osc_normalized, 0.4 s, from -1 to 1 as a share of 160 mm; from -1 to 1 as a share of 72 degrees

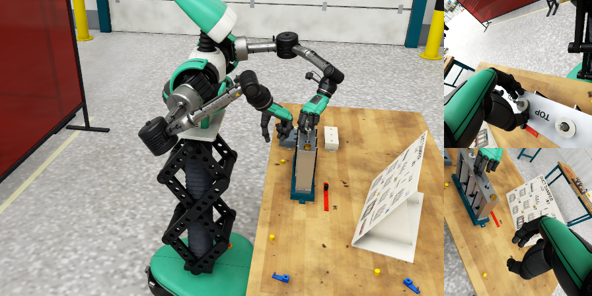R 313 -428 353, -2 -1 -100, 82 57 -2, 29, tips 16 25 124, 24 69 125, 7 69 125, -10 40 66, -21 39 59. L 422 -84 223, 1 -1 -100, 64 77 0, 31, tips 15 -24 124, 24 -69 126, 6 -70 125, -10 -40 65, -21 -39 59. Base. Camera 374 -1695 1012, -15 86 -49, 98 18 0

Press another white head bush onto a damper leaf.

[0.000, 0.000, 0.000, 0.000, 0.000, 0.000, 0.39, 0.000, 0.000, 0.000, 0.000, 0.000, 0.000, 0.000, 0.000, 0.000, 0.000, 0.000, 0.000, 0.000, 0.000, 0.000, 0.005, 0.017, 0.060, 0.000, 0.000, 0.000, 0.63, 0.003, -0.045, 0.000, 0.000, 0.049, 0.001, 0.000, 0.040, 0.001, 0.000, 0.000, 0.000, -0.002, 0.001, 0.008, 0.000, 0.000, 0.000]
